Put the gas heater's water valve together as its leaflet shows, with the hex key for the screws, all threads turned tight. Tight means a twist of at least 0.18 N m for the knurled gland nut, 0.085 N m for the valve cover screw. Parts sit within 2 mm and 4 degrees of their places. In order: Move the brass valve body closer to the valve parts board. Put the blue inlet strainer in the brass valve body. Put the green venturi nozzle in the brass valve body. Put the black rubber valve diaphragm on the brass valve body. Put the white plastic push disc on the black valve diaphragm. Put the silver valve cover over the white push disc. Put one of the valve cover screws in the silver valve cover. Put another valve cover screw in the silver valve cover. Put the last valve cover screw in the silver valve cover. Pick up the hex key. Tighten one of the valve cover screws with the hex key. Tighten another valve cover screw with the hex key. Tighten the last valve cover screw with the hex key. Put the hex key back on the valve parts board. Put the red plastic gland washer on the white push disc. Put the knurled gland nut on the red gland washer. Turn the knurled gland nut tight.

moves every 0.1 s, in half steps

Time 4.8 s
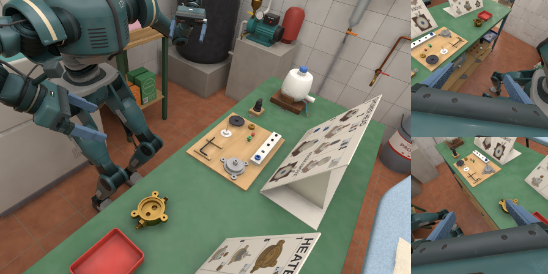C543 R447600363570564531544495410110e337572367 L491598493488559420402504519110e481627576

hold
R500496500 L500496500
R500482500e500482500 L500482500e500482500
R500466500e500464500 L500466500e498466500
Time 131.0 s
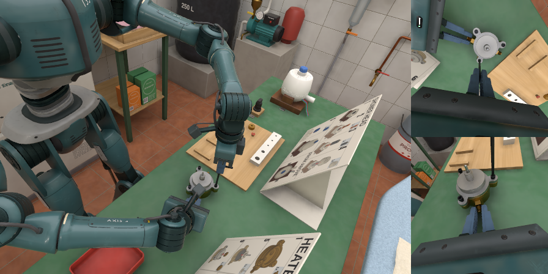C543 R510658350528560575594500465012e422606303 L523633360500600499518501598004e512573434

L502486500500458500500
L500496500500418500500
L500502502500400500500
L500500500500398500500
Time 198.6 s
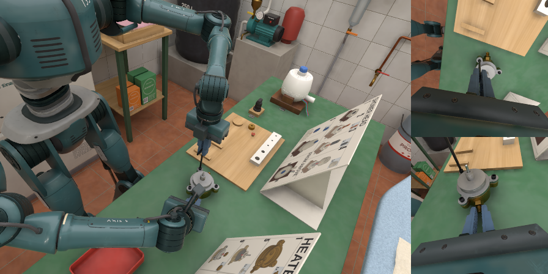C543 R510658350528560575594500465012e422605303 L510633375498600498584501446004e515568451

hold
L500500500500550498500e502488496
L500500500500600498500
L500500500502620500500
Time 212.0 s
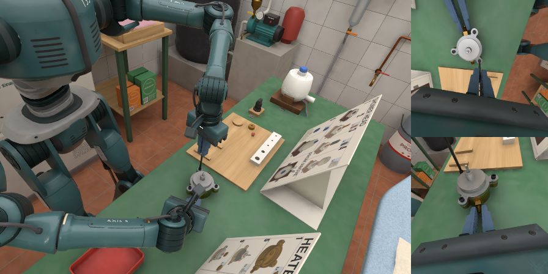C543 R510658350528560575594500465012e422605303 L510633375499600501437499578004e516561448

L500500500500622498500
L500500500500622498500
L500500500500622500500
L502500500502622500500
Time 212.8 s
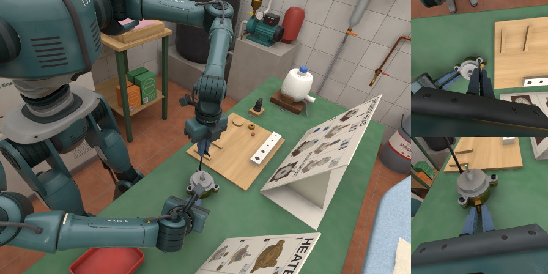C543 R510658350528560575594500465012e422605303 L510633375499600499588501548004e516560449

L500484502500514500500
L500486502502452500500
L500494500500406500500
L500500500500386500500
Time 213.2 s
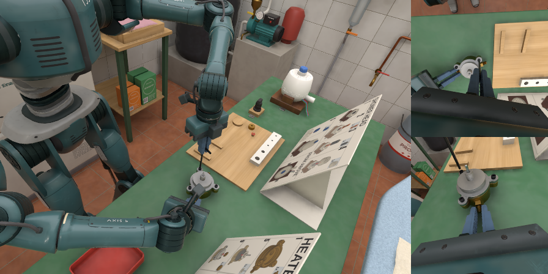C543 R510658350528560575594500465012e422605303 L511631375500600499574501568004e516560449

L500500500500382500500e500498500
L500500500500382500500
L500500500500382500500
L500500500498380500500
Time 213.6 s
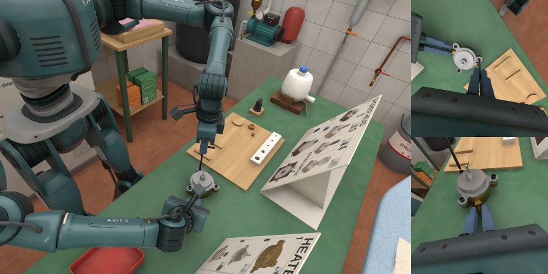C543 R510658350528560574594500465012e422605303 L511631375500600501497499600004e516560449

Re500500498 L500500500498380500500e500498500
L498502502500382500500
L500504500500390500500
L500506500500430500500
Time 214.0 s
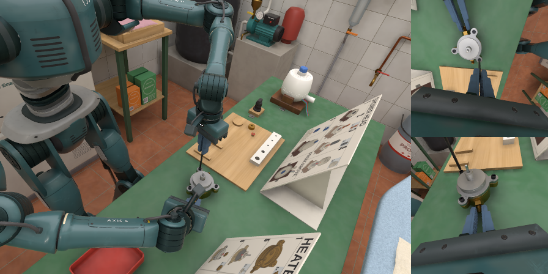C543 R510658350528560574594500465012e422605303 L511631375499600501423499564004e516560448

L500508500500472500500
L498508500
L500508500
hold
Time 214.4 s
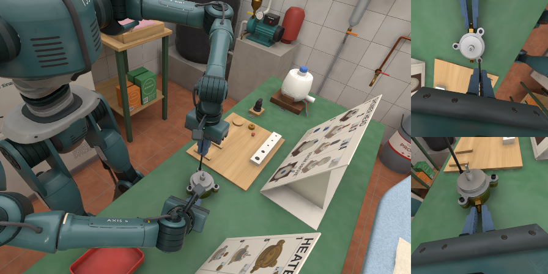C543 R510658350528560574594500465012e423605303 L510633375499600501416499554004e516561448

hold
hold
L500500500500540500500
L500500500500580498500
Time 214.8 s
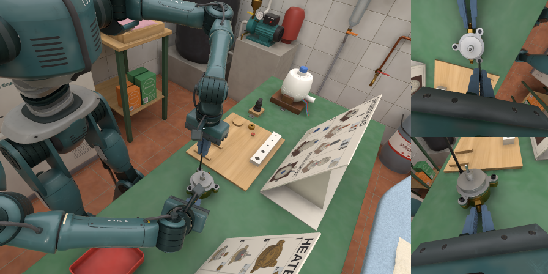C543 R510658350528560574594500465012e423605303 L510633375499600501422499563004e516562448

L500500500500596498500
L502500500502594500500
L502500500502586500500
L500500502502574500500
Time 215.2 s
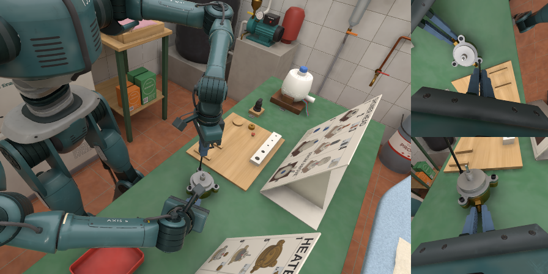C543 R510658350528560574594500465012e422605303 L511633375499600500478500598004e516561448

L500500502500568498500
L500500502500568500500
L500500500502568500500
L500500500502564500500e500494500
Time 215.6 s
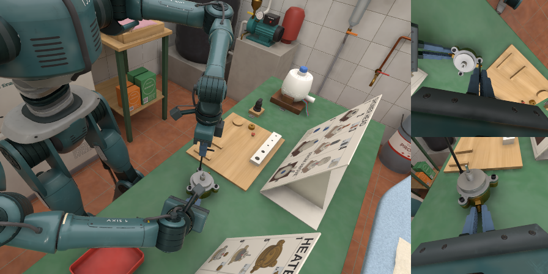C543 R510658350528560574594500465012e422605303 L511633375500600499526501597005e516561449

L500500502502542500500
hold
R500500500
hold
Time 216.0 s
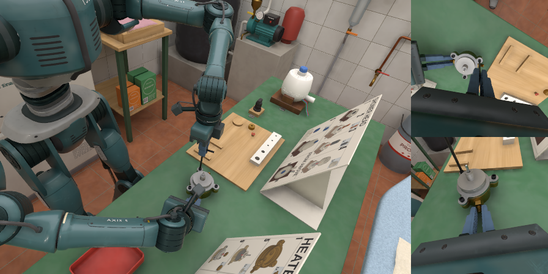C543 R510658350528560575593500465012e422605303 L511633375500600499543501590005e516561449

L500500502502498500500
L500500502502480500500
L500500502502464500500
L500500500500472500500
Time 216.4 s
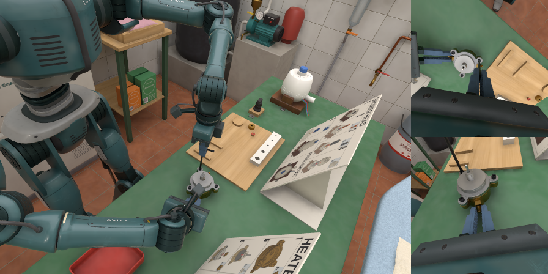C543 R510658350528560575594500465012e422605303 L511633375500600500527500596005e516561449

L500500500500488500500
hold
hold
L500500500500500500520
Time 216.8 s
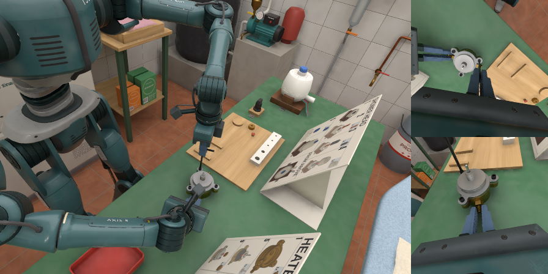C543 R510658350528560575594500465012e422605303 L511633375500600500525500597004e516561449

hold
hold
hold
hold
hold
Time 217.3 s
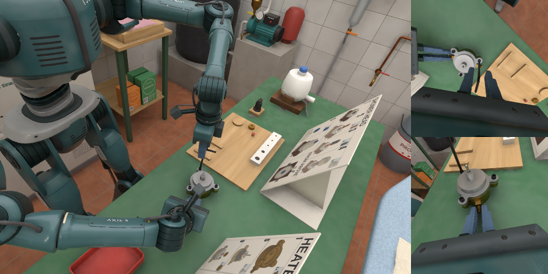C543 R510658350528560575594500465012e422605303 L511633375500600499525501597024e516561449

L500474500
L500450502496496502500
L503450510482476507500
L505468518467456514500
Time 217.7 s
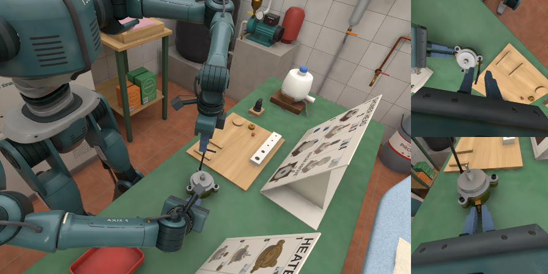C543 R510658350528560575594500465012e423604303 L511626376498600494518506598024e516558453

L509482524459448520500
L510490528459446524500e482518609
L510498532462448530500
L512502531464450534500
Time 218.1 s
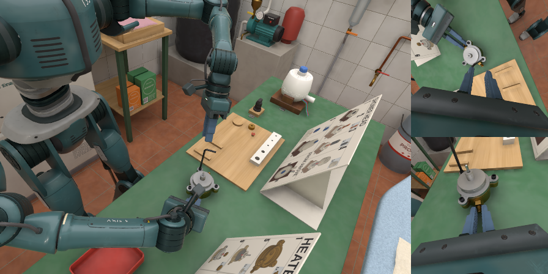C543 R510658350528560575594500465012e422605303 L513623382489593464477533592024e513562476

L512510527464450536500
L509518522464452540500
L505526512466456544500
L502532502467460548500
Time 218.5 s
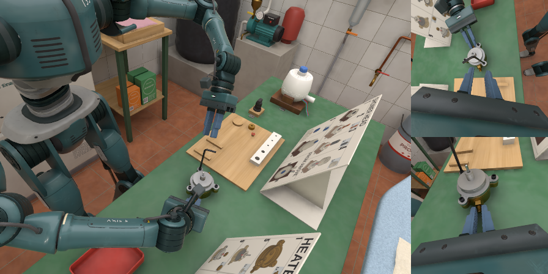C543 R510658350528560575594500465012e422605303 L515626386481576438437540567024e505569491

L498534494467464550500
L497532490469466552500
L495532486469468556500
L495532486469472558500
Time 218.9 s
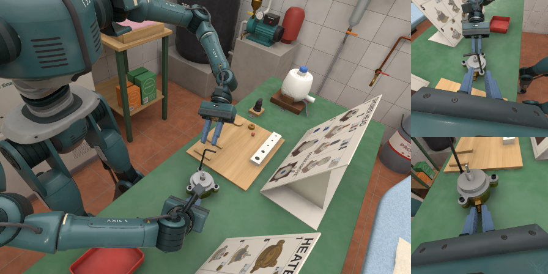C543 R510658350528560575594500465012e422605303 L515633384475551418411521540024e500580495

L493532486471476560500
L495526486473482558500
L497516490482490537500
L500506496493496514500
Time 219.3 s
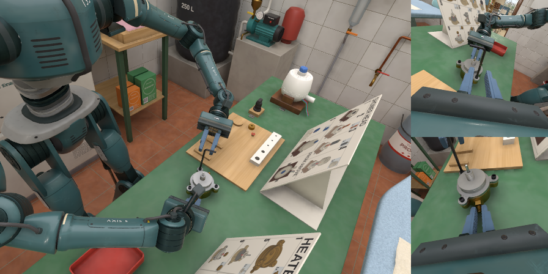C543 R510658350528560575594500465012e422605303 L514638382473526407404491526024e496593493

hold
hold
L493504480498500498500
L486508463498498496500
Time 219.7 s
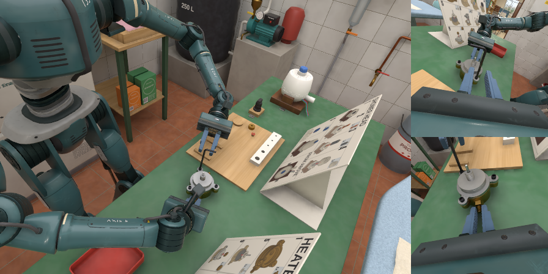C543 R510658350528560574594500465012e422605303 L514639380473525407404491525024e496594492

L486510459498498496500
L490508468500500496500
L495506482500500498500
hold
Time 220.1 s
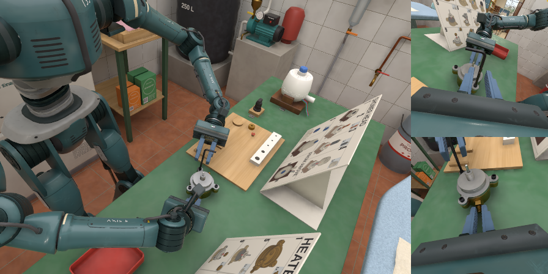C543 R510658350528560575594500465012e422605303 L511640374474524407403493525024e496597488

L500500500
hold
L500500500500500500476
hold
hold
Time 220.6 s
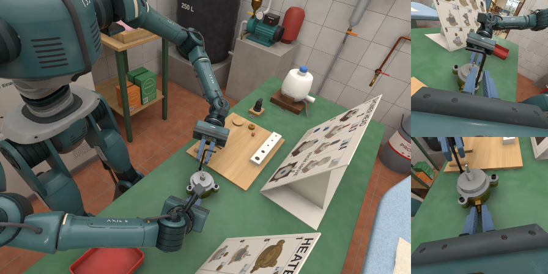C543 R510658350528560575594500465012e422605303 L511641374474524406403493525011e496597488

hold
hold
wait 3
L500496500
L500490500
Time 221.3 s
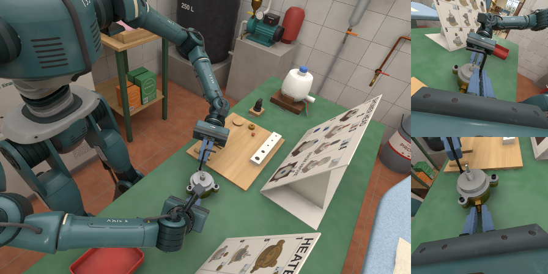C543 R510658350528560575594500465012e422605303 L511640374474524406403493525005e496597488

L500480500e508482506
L500474500
L500480500
hold
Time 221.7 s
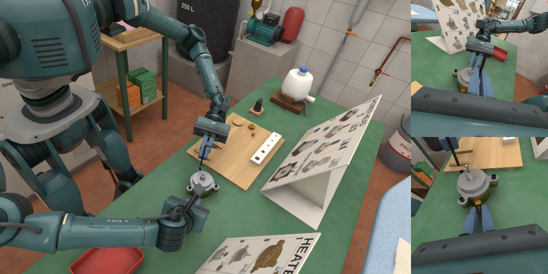C543 R510658350528560575594500465012e422605303 L511636374474524406403493525005e498594489

hold
hold
L502472502512500493500
L502446508523500485500
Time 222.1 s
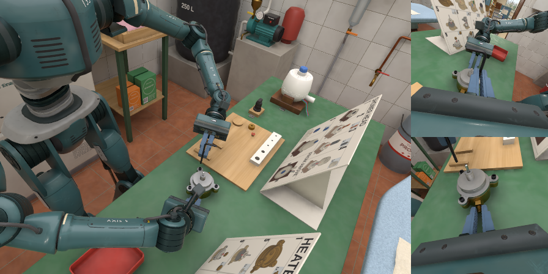C543 R510658350528560575594500465012e422605303 L511632374475530408403495524005e499592489

L508442530537502476500
L509460554544504471500
L514478569548506469500
L514492575550508471500
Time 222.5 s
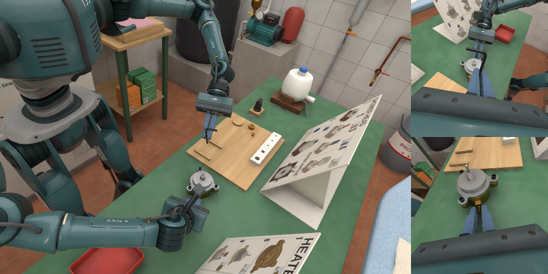C543 R510658350528560575594500465012e422605303 L513625385482561423404507528005e503569495

L516498577553508473500
L516500577555508473500
L514506575555510475500
L514514573555512477500e507466488
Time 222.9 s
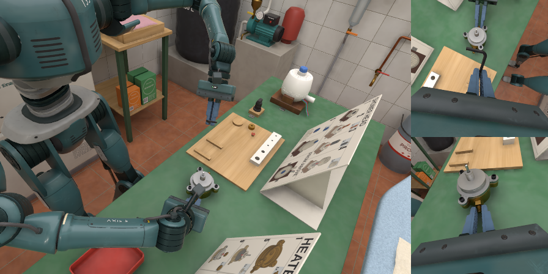C543 R510658350528560574594500465012e422605303 L516626401492588453409513539005e502558498

L512532563555514479500
L511550549555514479500
L506566530555514481500
L505574512557514483500
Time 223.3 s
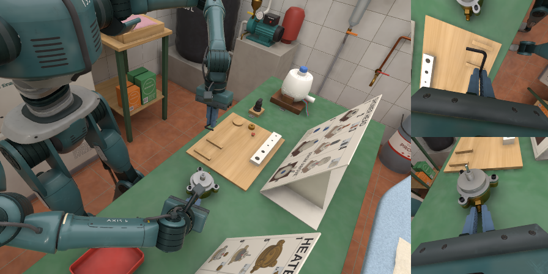C543 R510658350528561574594500465012e422605303 L518637410503599490415508553005e508555488

L502578502557516485500
L500574500553514487500e537518374
L500566500535510490500e523520405
L500556500516504495500
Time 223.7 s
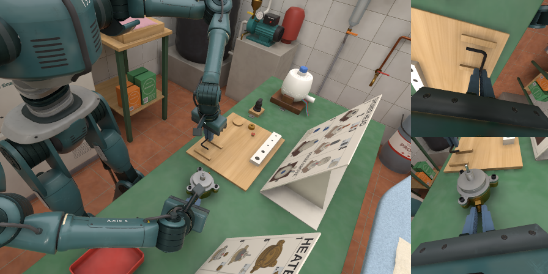C543 R510658350528560575594500465012e422605303 L518652410513597521421497561005e515558464

L500540500504502500500
L500524500
L500514500
L498512500
